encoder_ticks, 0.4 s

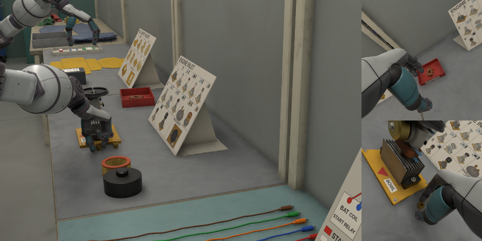R joints 133 72 -122 134 -130 44 -130, 575 -228 22, 0 1 -100, 88 47 0, 13, tips 22 35 153, 23 81 155, 9 54 93. L joints 95 71 -36 127 73 -93 44, 614 337 305, 0 0 -100, -100 5 0, 80, tips 21 -8 153, 34 -108 155, 9 -108 154. Torso joints 383. Base. Camera 382 -1827 628, 28 91 -31, 95 -31 -3
3562,2869,660,3569,565,2552,569,13,22,35,153,23,81,155,9,54,93,3125,2860,1642,3496,2883,989,2549,80,21,-8,153,34,-108,155,9,-108,154,383,0,0,2048

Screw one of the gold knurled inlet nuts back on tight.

3562,2869,660,3569,564,2552,569,5,21,40,153,24,74,155,8,54,93,3125,2860,1642,3496,2883,989,2549,80,21,-8,153,34,-108,154,9,-108,154,383,0,0,2048
